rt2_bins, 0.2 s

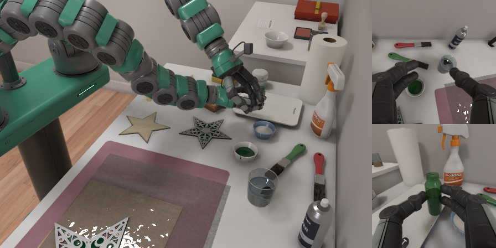R 740 309 98, 79 60 -16, 60 -80 -2, 20, tips 0 -19 145, 12 18 146, -12 19 146. L 774 98 212, 71 -19 -67, -8 -98 19, 55, tips 0 36 146, 12 -35 147, -12 -36 147. Camera 965 -598 678, -38 70 -61, 88 48 0

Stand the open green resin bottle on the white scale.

0 139 159 124 128 128 137 245 128 128 128 128 128 128 128 128 128 128 128 128 128 128 128 144 128 128 128 128 128 128 128 128 128
